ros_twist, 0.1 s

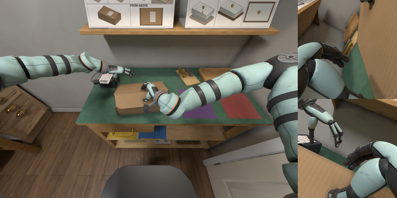R 483 26 159, 31 50 -81, 91 9 41, 48, tips 13 9 105, 18 69 105, 4 70 105. L 614 142 148, 27 -24 -93, -19 93 -30, 71, tips 13 3 104, 18 -81 105, 3 -81 105. Base. Head 0 43. Camera 154 1 537, 62 0 -79, 0 -100 0

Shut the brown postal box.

right_twist: {linear: {x: 0.000, y: 0.000, z: 0.000}, angular: {x: 0.00, y: 0.00, z: 0.00}}
right_gripper: {position: 0.044}
right_thumb: {thumb_x: 0.000, thumb_y: 0.000, thumb_z: 0.000}
right_index: {index_x: 0.000, index_y: 0.000, index_z: 0.000}
right_middle: {middle_x: 0.000, middle_y: 0.000, middle_z: 0.000}
left_twist: {linear: {x: 0.076, y: -0.116, z: -0.042}, angular: {x: 0.44, y: -0.10, z: -0.22}}
left_gripper: {position: 0.073}
left_thumb: {thumb_x: -0.001, thumb_y: 0.009, thumb_z: 0.000}
left_index: {index_x: 0.000, index_y: 0.000, index_z: 0.000}
left_middle: {middle_x: 0.000, middle_y: 0.000, middle_z: 0.000}
cmd_vel: {linear: {x: 0.000, y: 0.000}, angular: {z: 0.00}}
head: {pan: 0.00, tilt: 0.00}
